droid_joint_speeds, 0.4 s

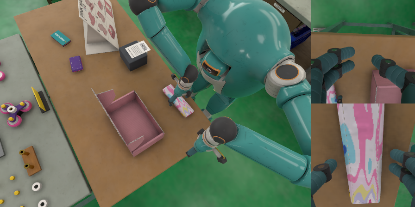R joints 131 28 -110 123 -87 52 111, 298 11 831, 0 -2 -100, -100 -7 0, 77, tips 0 -48 146, 12 47 146, -12 47 147. L joints 93 87 -62 126 -83 87 62, 415 258 955, 7 -1 -100, 100 0 7, 24, tips 0 21 145, 12 -20 146, -12 -20 147. Torso joints 431. Base. Camera 653 271 1678, -26 -32 -91, -84 54 5

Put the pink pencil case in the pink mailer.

[-0.02, -0.05, -0.06, -0.02, -0.06, -0.06, 0.03, 0.38, 0.000, 0.000, 0.000, 0.000, 0.000, 0.000, 0.000, 0.000, 0.000, 0.00, 0.00, 0.00, 0.00, 0.00, 0.00, 0.00, 0.81, 0.000, 0.000, 0.000, 0.000, 0.000, 0.000, 0.000, 0.000, 0.000, 0.000, 0.000, 0.000, 0.000]
